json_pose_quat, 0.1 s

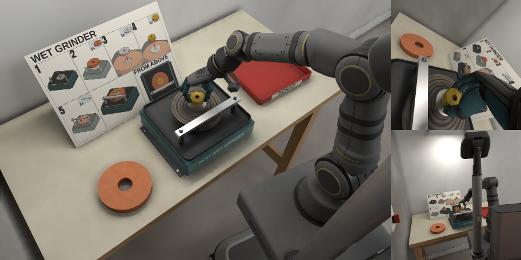R 442 186 153, -1 -1 -100, 53 85 -1, 32, tips 12 17 104, 21 61 105, 5 62 105. Base. Camera -126 464 881, 52 -25 -81, -42 -91 2
{"arm": {"position": [0.442, 0.186, 0.153], "rotation": [0.005, -0.276, -0.961, 0.005], "gripper": 0.032, "thumb": [0.012, 0.017, 0.104], "index": [0.021, 0.061, 0.105], "middle": [0.005, 0.062, 0.105]}, "base": [0.000, 0.000, 0.000]}

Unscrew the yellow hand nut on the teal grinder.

{"arm": {"position": [0.443, 0.185, 0.154], "rotation": [0.002, 0.008, -1.000, 0.000], "gripper": 0.017, "thumb": [0.012, 0.036, 0.099], "index": [0.019, 0.051, 0.103], "middle": [0.005, 0.052, 0.102]}}
